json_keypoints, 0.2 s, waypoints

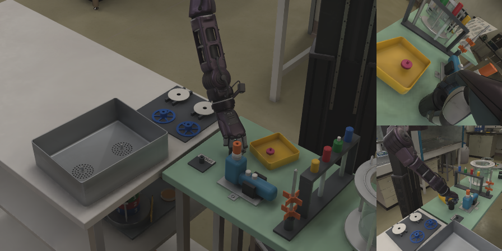R 363 -256 38, 0 0 -100, 71 70 0, 29, tips 12 18 104, 21 60 105, 6 60 105, -8 34 52, -17 33 47. Base. Camera 1679 63 1164, -75 -26 -61, -32 95 -1
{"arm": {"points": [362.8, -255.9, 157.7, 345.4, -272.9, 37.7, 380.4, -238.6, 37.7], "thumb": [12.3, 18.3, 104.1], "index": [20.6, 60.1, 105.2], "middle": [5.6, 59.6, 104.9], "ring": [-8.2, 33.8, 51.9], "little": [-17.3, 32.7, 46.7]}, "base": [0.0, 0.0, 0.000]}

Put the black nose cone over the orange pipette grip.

{"arm": {"points": [362.6, -256.0, 159.9, 350.5, -268.0, 39.9, 374.9, -243.6, 39.9], "thumb": [14.2, 39.7, 98.4], "index": [18.9, 48.3, 102.2], "middle": [5.2, 48.9, 101.6], "ring": [-8.2, 33.8, 50.0], "little": [-17.3, 32.7, 45.3]}, "base": [-0.1, 0.0, 0.000]}
